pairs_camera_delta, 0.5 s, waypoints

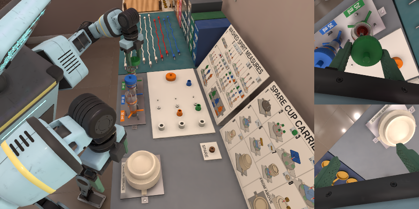R -118 167 569, 4 70 71, 41 -66 63, 110. L -113 -219 1053, 3 69 72, 64 -57 52, 56. Base. Camera 755, -4 -70 -71

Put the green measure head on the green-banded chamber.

R: position x=+0 y=+0 z=+0 rotation rx=+0.0 ry=+0.1 rz=-0.1 | L: position x=-22 y=+5 z=+5 rotation rx=-1.6 ry=-28.6 rz=-29.6 grip=-10 | base forward=+0 left=+0 turn_left=+0.0
